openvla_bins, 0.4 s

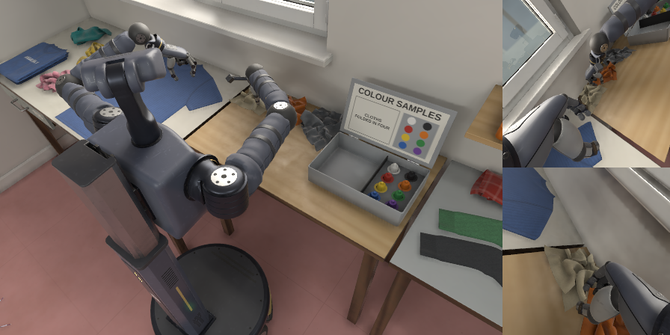R 30 -293 1505, 12 66 74, 7 -75 66, 12, tips 15 28 124, 15 65 125, 6 43 73, -10 40 65, -22 39 59. L -261 -359 1366, 12 66 74, -92 35 -16, 48, tips 15 -15 125, 24 -79 126, 6 -78 126, -10 -40 66, -22 -39 60. Base. Camera 1006, -11 -66 -75

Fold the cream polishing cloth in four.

130 136 137 128 128 128 32 128 128 128 128 128 128 128 128 128 128 128 128 128 128 128 124 126 131 128 130 129 127 128 128 128 128 128 128 128 128 128 128 128 128 128 128 128 128 128 128
